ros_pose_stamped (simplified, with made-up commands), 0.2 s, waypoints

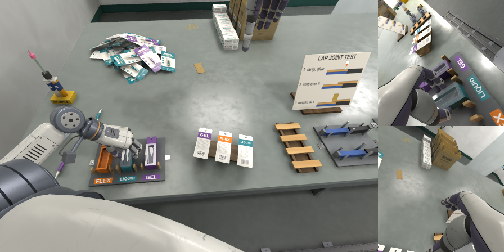R 583 68 402, 0 0 -100, 100 0 0, 96, tips 15 -12 123, 21 106 124, 4 106 125, -13 107 122, -28 104 102. L 307 347 52, 1 1 -100, -48 87 0, 36, tips 15 -20 124, 24 -70 126, 6 -71 125, -10 -40 65, -22 -39 58. Base. Camera 118 30 619, 55 24 -80, 40 -92 0
right_pose: {position: {x: 0.5829, y: 0.0682, z: 0.4021}, orientation: {x: -0.707, y: -0.707, z: 0.000, w: 0.000}}
right_gripper: {position: 0.0960}
right_thumb: {thumb_x: 0.0149, thumb_y: -0.0120, thumb_z: 0.1231}
right_index: {index_x: 0.0211, index_y: 0.1056, index_z: 0.1242}
right_middle: {middle_x: 0.0039, middle_y: 0.1063, middle_z: 0.1253}
right_ring: {ring_x: -0.0125, ring_y: 0.1067, ring_z: 0.1216}
right_little: {little_x: -0.0281, little_y: 0.1044, little_z: 0.1022}
left_pose: {position: {x: 0.3068, y: 0.3474, z: 0.0523}, orientation: {x: -0.250, y: 0.968, z: 0.001, w: 0.008}}
left_gripper: {position: 0.0358}
left_thumb: {thumb_x: 0.0150, thumb_y: -0.0202, thumb_z: 0.1244}
left_index: {index_x: 0.0238, index_y: -0.0704, index_z: 0.1256}
left_middle: {middle_x: 0.0064, middle_y: -0.0715, middle_z: 0.1255}
left_ring: {ring_x: -0.0095, ring_y: -0.0400, ring_z: 0.0646}
left_little: {little_x: -0.0216, little_y: -0.0390, little_z: 0.0582}
base: {forward: 0.0000, left: 0.0000, turn_left: 0.000}

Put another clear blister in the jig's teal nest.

right_pose: {position: {x: 0.5828, y: 0.0683, z: 0.4019}, orientation: {x: -0.707, y: -0.707, z: 0.000, w: 0.000}}
left_pose: {position: {x: 0.3066, y: 0.3476, z: 0.0490}, orientation: {x: -0.248, y: 0.969, z: -0.001, w: 0.008}}
left_gripper: {position: 0.0336}
left_thumb: {thumb_x: 0.0151, thumb_y: -0.0218, thumb_z: 0.1246}
left_index: {index_x: 0.0237, index_y: -0.0697, index_z: 0.1258}
left_middle: {middle_x: 0.0064, middle_y: -0.0704, middle_z: 0.1254}
left_ring: {ring_x: -0.0096, ring_y: -0.0401, ring_z: 0.0653}
left_little: {little_x: -0.0212, little_y: -0.0389, little_z: 0.0587}
